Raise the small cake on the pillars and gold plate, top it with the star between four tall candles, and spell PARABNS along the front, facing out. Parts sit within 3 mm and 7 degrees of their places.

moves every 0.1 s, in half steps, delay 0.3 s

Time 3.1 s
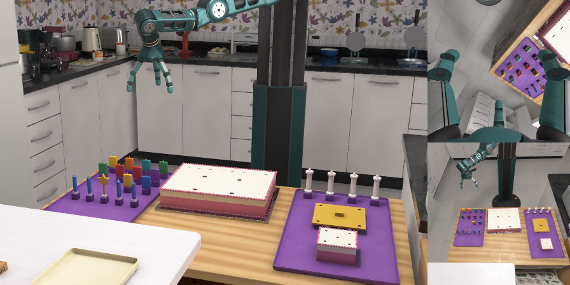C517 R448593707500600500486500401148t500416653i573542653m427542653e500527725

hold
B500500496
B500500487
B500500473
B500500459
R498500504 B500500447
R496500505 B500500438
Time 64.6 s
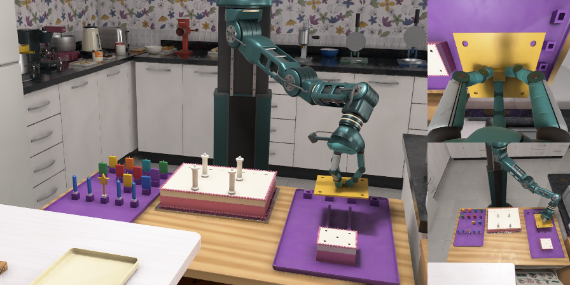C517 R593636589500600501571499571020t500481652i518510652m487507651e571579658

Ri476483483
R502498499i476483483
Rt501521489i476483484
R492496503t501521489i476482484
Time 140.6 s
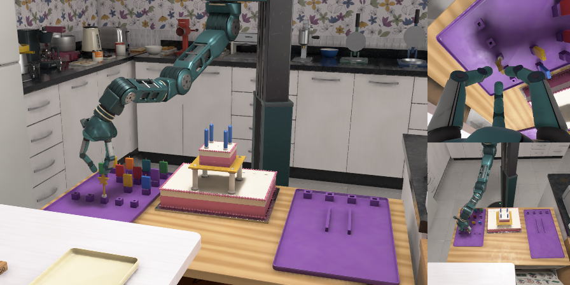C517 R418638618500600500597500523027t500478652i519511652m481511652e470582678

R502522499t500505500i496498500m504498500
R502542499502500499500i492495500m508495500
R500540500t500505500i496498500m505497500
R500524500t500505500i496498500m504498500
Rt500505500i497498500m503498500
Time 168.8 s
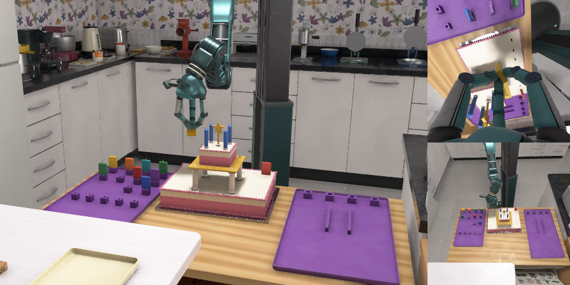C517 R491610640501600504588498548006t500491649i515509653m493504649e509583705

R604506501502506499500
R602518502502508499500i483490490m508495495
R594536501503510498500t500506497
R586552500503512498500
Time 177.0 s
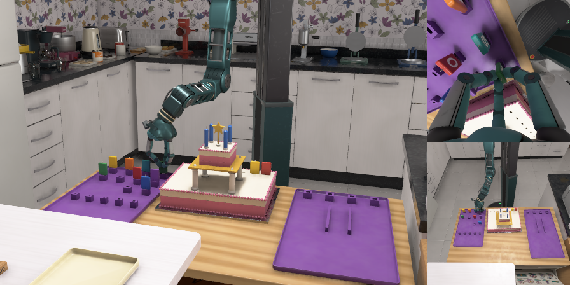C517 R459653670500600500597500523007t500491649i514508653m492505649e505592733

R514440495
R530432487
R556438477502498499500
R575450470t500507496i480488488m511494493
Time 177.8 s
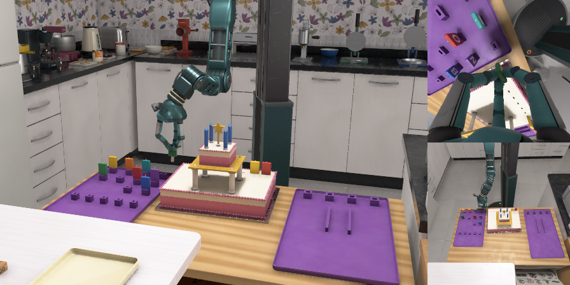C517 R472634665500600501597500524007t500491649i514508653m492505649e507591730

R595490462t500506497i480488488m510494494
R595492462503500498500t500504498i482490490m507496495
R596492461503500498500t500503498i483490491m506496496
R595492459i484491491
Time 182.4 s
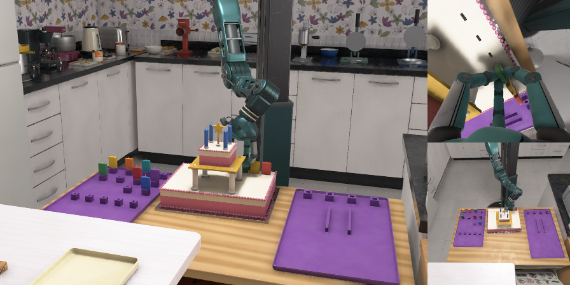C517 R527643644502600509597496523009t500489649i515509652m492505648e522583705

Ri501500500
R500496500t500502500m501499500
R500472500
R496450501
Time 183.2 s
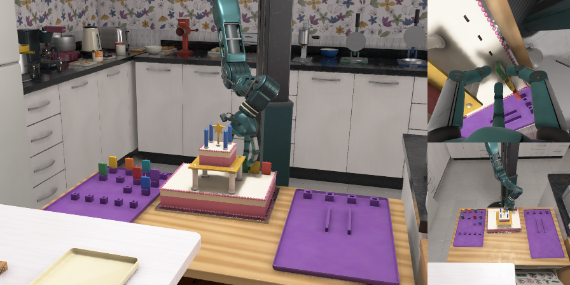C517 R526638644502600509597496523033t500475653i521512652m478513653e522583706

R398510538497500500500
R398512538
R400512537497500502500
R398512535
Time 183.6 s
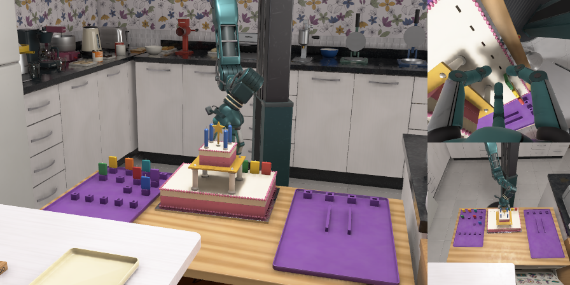C517 R509635650503600508597496523033t500475653i521512652m478513653e514588715

R400512537497500502500
R398512538
R400512537497500502500
R398512535
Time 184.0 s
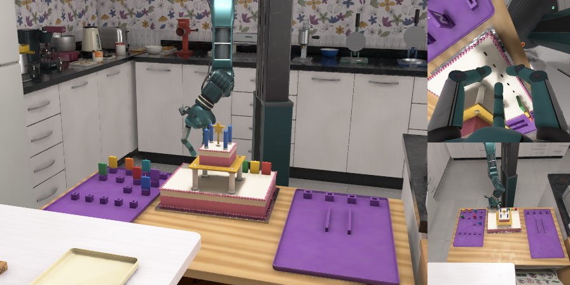C517 R489637657502600506597496523033t500475653i521512652m478513653e509590722

R400512537497500502500
R400512537
R400512537497500502500
R398510535
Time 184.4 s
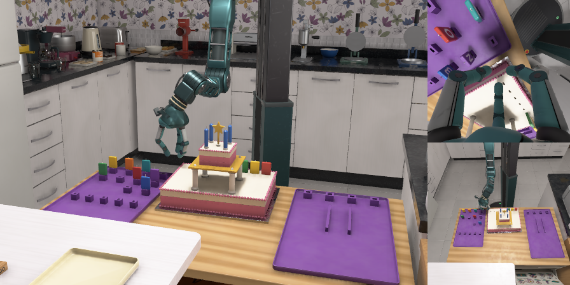C517 R464640665502600504597497523033t500475653i521512652m478513653e504591728

R398512538497498502500
R398512535
R401512536497500502500
R406510535
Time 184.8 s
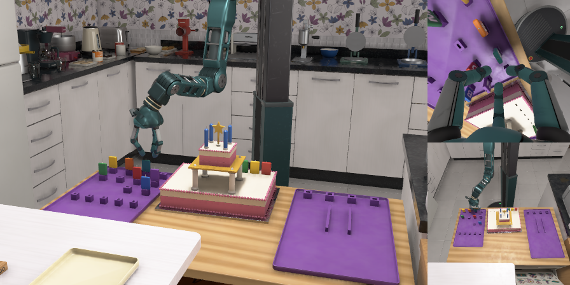C517 R445643672501600503597498523033t500475653i521512652m478513653e500590728

R419508530
R437506523
R458504515
R476502508
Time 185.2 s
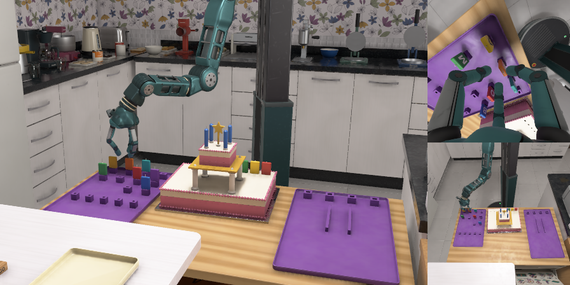C517 R421646681501600501597499523033t500475653i521512652m478513653e488588726

R490500503
R497500502
R498500501
hold
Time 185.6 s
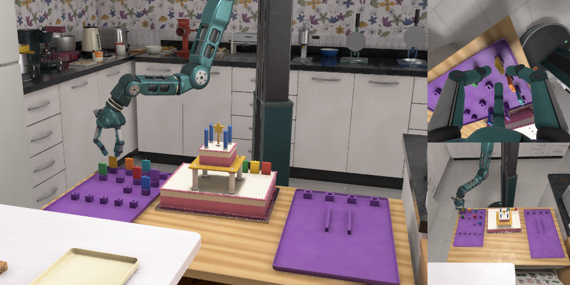C517 R413646683500600501597499524033t500475653i521512652m478513653e485586725

hold
hold
R500518497t500506500i496497500m506497500
R502536496498502501500t500510500i491495500m509495500
R500532497t500508497i490494496m511494495
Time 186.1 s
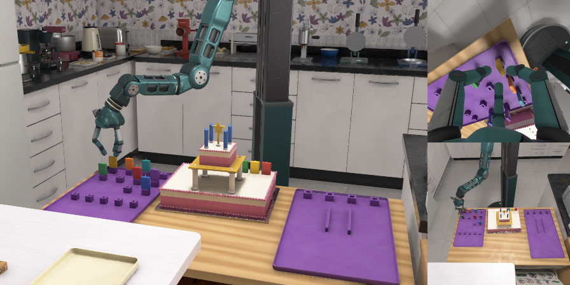C517 R413646684500600501597500523033t500475653i521512652m478513653e484586725

R500520500t500502500i499499500m502499499
R500508500t500502499i498499499m503498499
Rt500514494i483490491m516491491
Rt500525485i469482477m530483477
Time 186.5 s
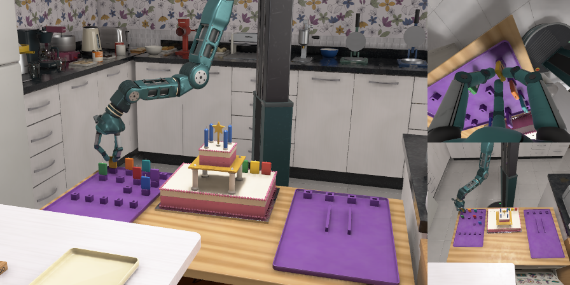C517 R413652683500600500597500523015t500484651i514508651m487508651e484586725

Rt500528481i464479468m534480469
Rt500521485i465480471m528484475
R500496500t500517488i467481474m524486479
R500478500t500516489i468482476m523487481
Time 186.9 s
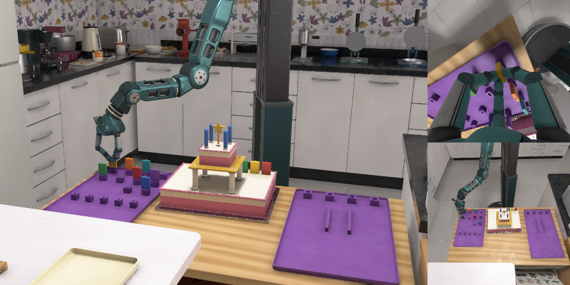C517 R413653683500600500597500523004t500493648i515508651m494504648e484586725

R502458499t500515490i469482477m522488482
R514436495t500514491i470483478m521488483
R529422488i471483479m520488484
R555428480502498499500t500513492i471483480
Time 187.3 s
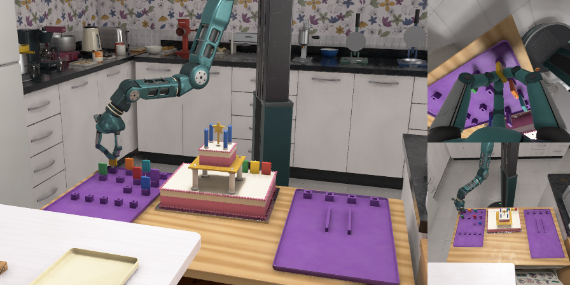C517 R413648683499600500597501523004t500493648i515509651m494503648e485586725

R578446473i472484480m519489485
R591464468503500498500
R597478465t500512492i473484481m518489486
R600488463
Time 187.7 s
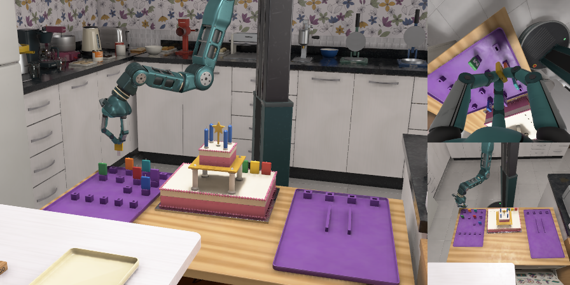C517 R424634679499600500597501523004t500493648i515509652m494503648e491588726

R599496461503498498500
R600500463
R600502463t500511493i474485482m517490487
R600502463502500499500
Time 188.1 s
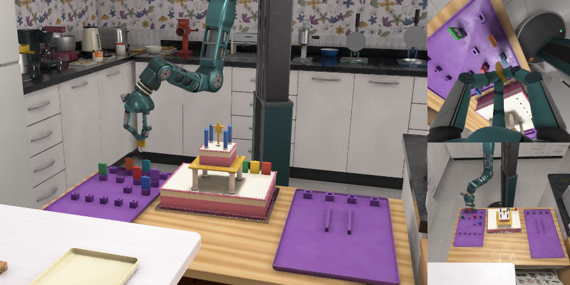C517 R445630672500600502597500524004t500493648i515509652m494503648e499590727

R599502464503500498500
R599502464
R599500461503498498500
R599500461
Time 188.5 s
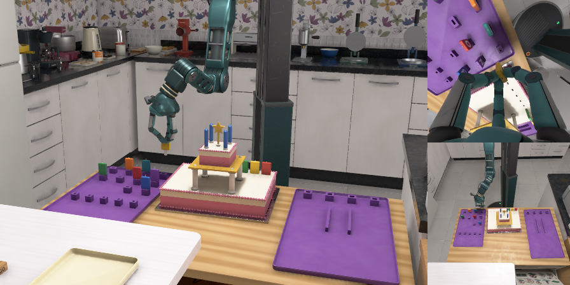C517 R467631664500600504597499524004t500493648i515509652m494503648e505590726

R599502461
R599502464502500499500
R599500464503500498500
R596502464
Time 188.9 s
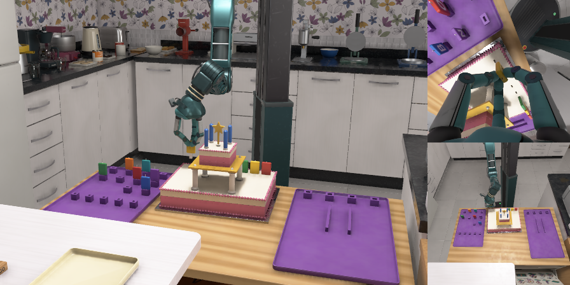C517 R489631656500600505597498525004t500493648i515509652m494503648e509589721

R593504466
R576510471
R557518479
R530520490
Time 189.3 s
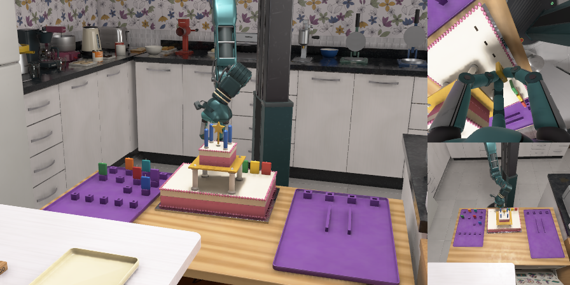C517 R508631649501600507597498525004t500493648i515509652m494503648e514587715

R510516497
R500510500
R498506501
hold
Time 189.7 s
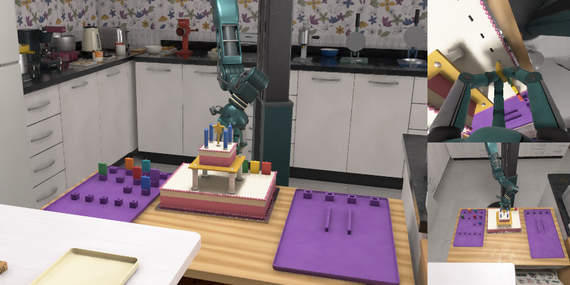C517 R518635646501600507597497525004t500493648i515509652m494503648e519585710

hold
hold
hold
hold
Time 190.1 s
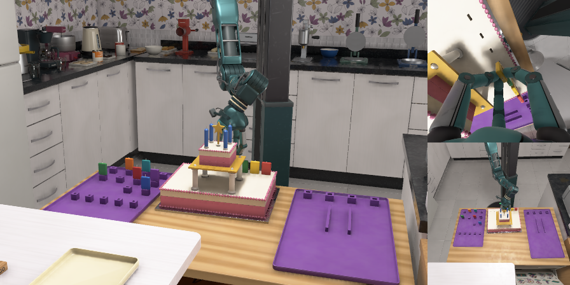C517 R518636646501600507597497525004t500493648i515509652m494503648e518585710

R498502501499502498500
R498504501496504498500
R500506500497504500500
R500506500
R500510500
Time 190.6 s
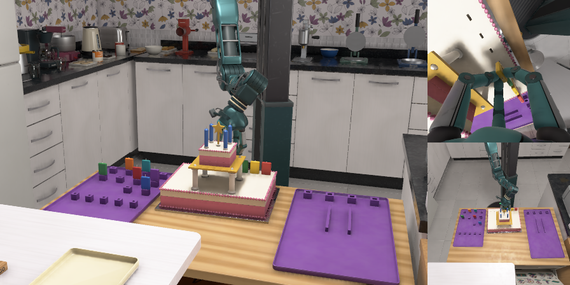C517 R518636646502600505597496523004t500493648i515509652m494503648e518586711

R500514500
hold
hold
hold
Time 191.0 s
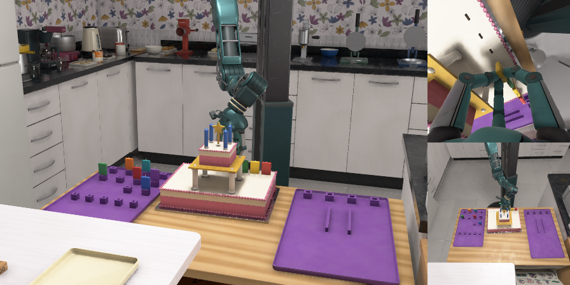C517 R518638646502600505597497523004t500493648i515509652m494503648e518586711

R500512500
R500524500
R500524500
R500516500
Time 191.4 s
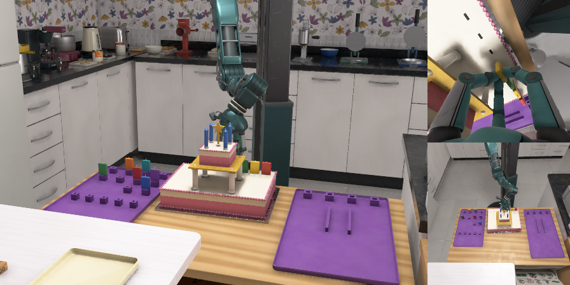C517 R518640646502600505597497523004t500493648i515509652m494503648e518586711

R500510500
hold
Rt500512493i473484482m518490487
hold
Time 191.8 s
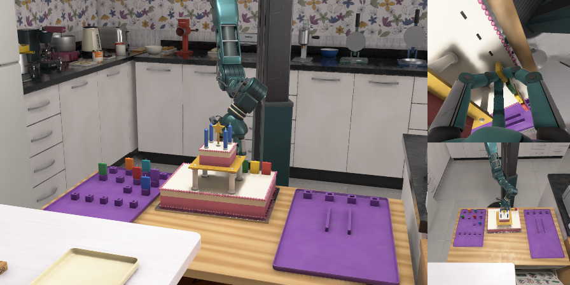C517 R518642646502600505597497523004t500493648i515509651m494503648e518586711

hold
Rt500505496i480488487m511494492
Rt500493502i494497497m497502501
Rt500484504i505503500m486508504
Rt500483505i506504501m484509505
Rt500486504i507504502m484509505
Rt500496501i504502501m494504502
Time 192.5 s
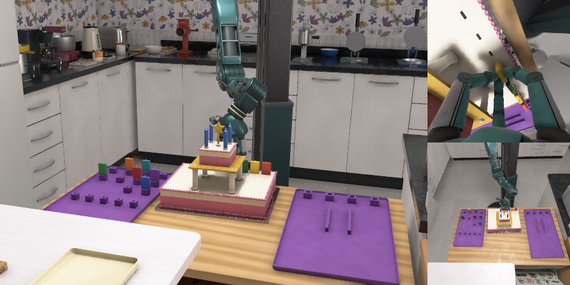C517 R518643646502600505597497523012t500486650i516509651m490506649e518586711

Ri501501500m499500500
R500494503t500502499
R500470500
R499444498500498500500
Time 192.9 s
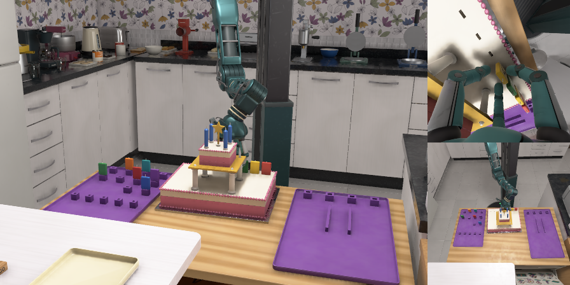C517 R518644646502600505597497523034t500475653i522513652m477513653e518586711

R499434498500490500500
R497432500499482498500
R489420499499478498500
R478406497500478500500
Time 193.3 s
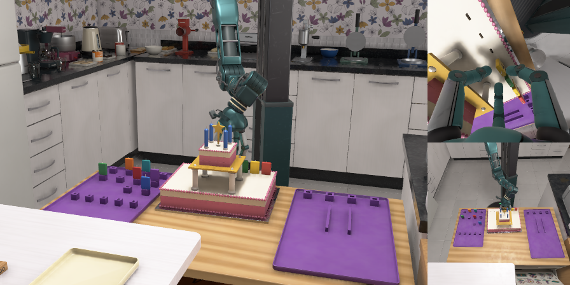C517 R518635646502600505597497524033t500476652i522512652m478513652e518586711

R462406494500482500500
R445420492500486500500
R425448487500488500500
R409474484498490501500
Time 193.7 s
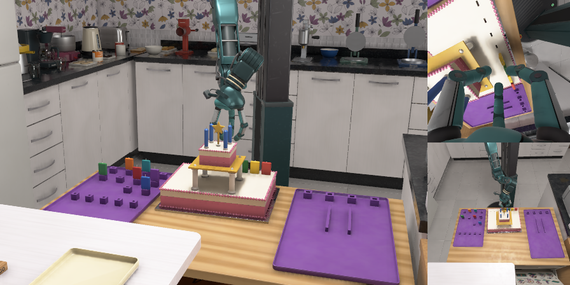C517 R514617645502600504592497539033t500476652i522512652m478512652e517585710

R399504484498494501500
R398524483498496501500
R399538484498498501500
R404544483
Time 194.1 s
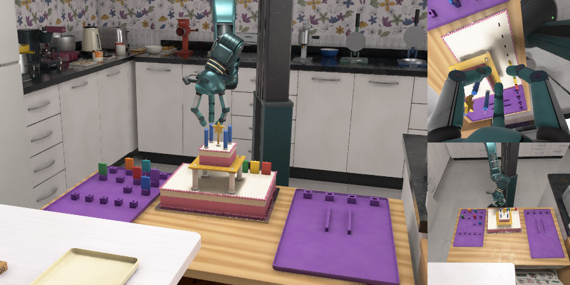C517 R497608642502600503589497546033t500476652i522512652m478512652e512583705

R407550484497502502500
R408554485497506502500
R411560486497508502500
R416566486497512502500
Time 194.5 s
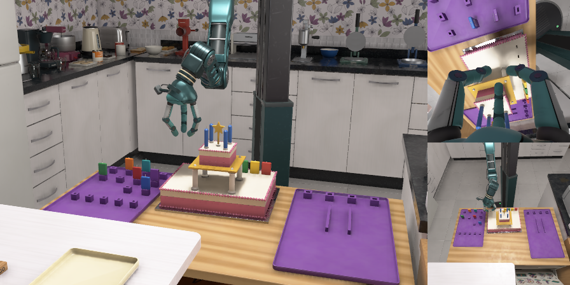C517 R473617638501600503588497547033t500476652i522512652m478512652e502583705

R426574486497514502500
R439580489497516502500
R457574493497518502500
R476564496498518501500
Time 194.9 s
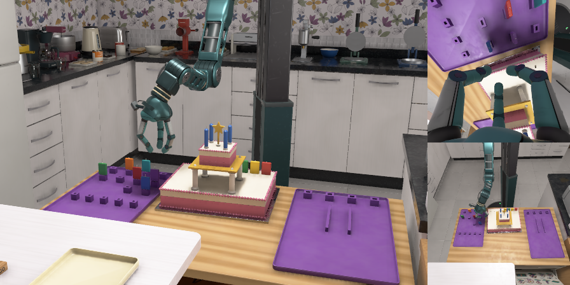C517 R455631635501600502592498540033t500476652i522512652m478512652e494580702

R490546497498516501500
R497528500498514501500
R501514502
R500504500
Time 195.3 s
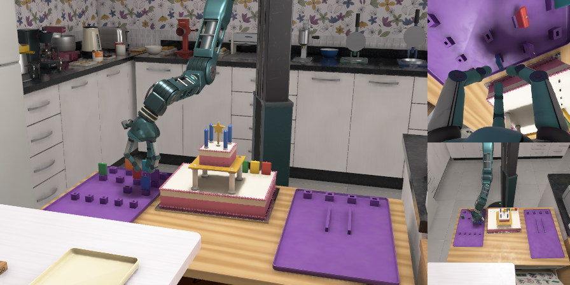C517 R448645633501600501596499528033t500476652i522512652m478512652e491577698

R500500500500502500500
hold
hold
R502518499498502501500t500502500i498499500m502499500
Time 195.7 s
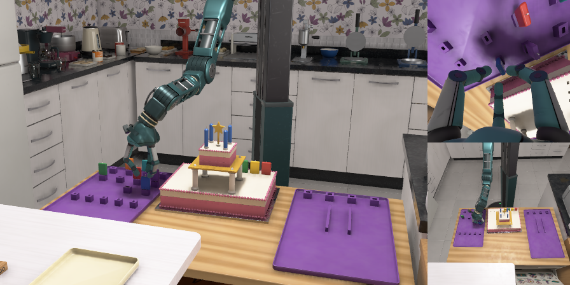C517 R448647634500600500597499525033t500476652i522512652m478512652e491577697

R502536499t500508500i494496500m507496500
R500532500500502500500t500504500i497499500m503499500
R499518498t500509496i489493495m512493494
R500508500t500502500i499499500m502499500
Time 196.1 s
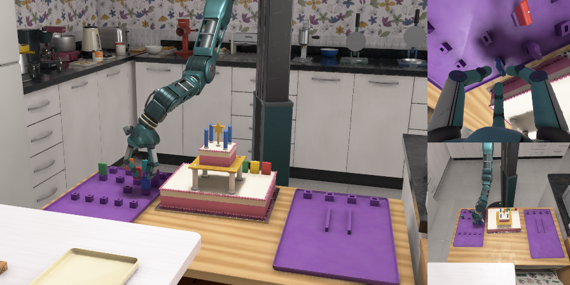C517 R448650634500600500597500523028t500479652i520511652m480511653e491576696

R500502500t500502501i498499501m502499501
Rt500503499i494496498m506497498
Rt500518490i476486484m524486484
Rt500529481i465480470m535480470
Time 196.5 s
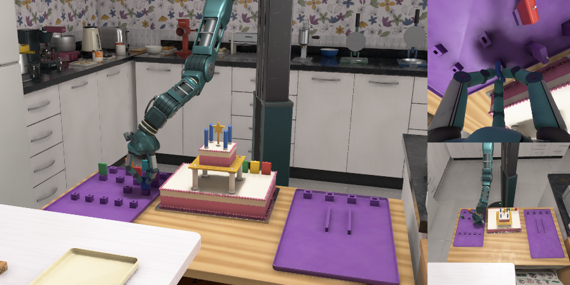C517 R448653633500600500597500523017t500484652i515509652m486508652e490575695

R500496500t500526482i464479469m532482471
R499478498t500520486i464479470m527484475
R501458502t500518488i466480472m525486478
R512438503t500517489i467481474m524486479
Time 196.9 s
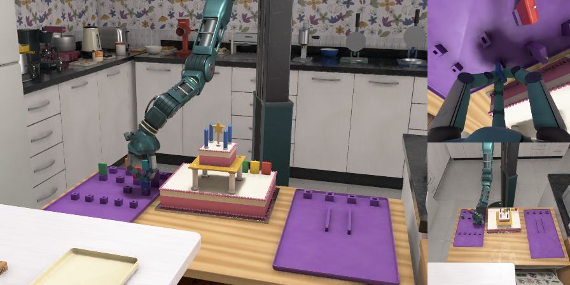C517 R448653633500600500597500523004t500493647i515508651m494503648e490575695

R529428508t500516489i467481475m523487480
R553430512503500500500t500515490i468482476m523487481
R572438518504498499500m522487481
R583448519504498499500t500514490i469482477m521488482
